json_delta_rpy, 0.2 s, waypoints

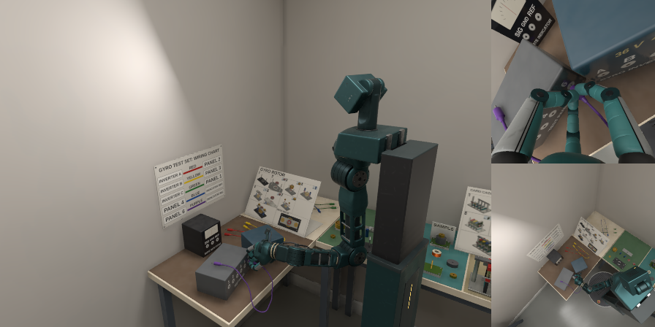R 372 233 66, 72 3 -70, -65 -33 -68, 0, tips 0 2 143, 10 6 150, -10 6 150. Base. Camera -456 960 867, 72 -62 -31, -67 -75 -4

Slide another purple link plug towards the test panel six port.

{"arm": {"position": {"x": -2.4, "y": 2.7, "z": -0.1}, "rotation": {"roll": 0.4, "pitch": -0.1, "yaw": 0.3}, "grip": 0.18, "thumb": {"thumb_x": 0.0, "thumb_y": 10.6, "thumb_z": -8.6}, "index": {"index_x": -33.1, "index_y": -19.0, "index_z": -31.1}, "middle": {"middle_x": 32.9, "middle_y": -18.9, "middle_z": -31.0}}}
